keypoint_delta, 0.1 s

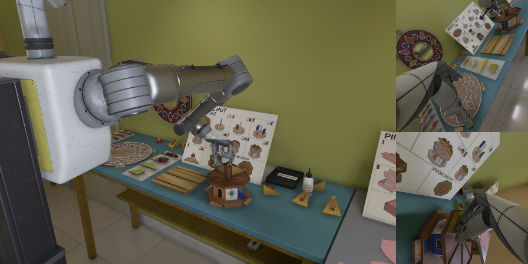R 96 539 1102, 11 87 -47, 99 -7 11, 0, tips 18 39 122, 20 61 124, 7 48 68, -11 47 60. L -511 428 1328, 0 100 0, -91 0 -42, 104, tips 9 10 133, 25 -112 135, 6 -113 135, -11 -113 131. Base. Camera 650, -1 33 94, 100 3 0

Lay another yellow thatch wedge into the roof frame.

R500501500t500499500i500501500m500500500r500499500 L500500500t500500500m500500500
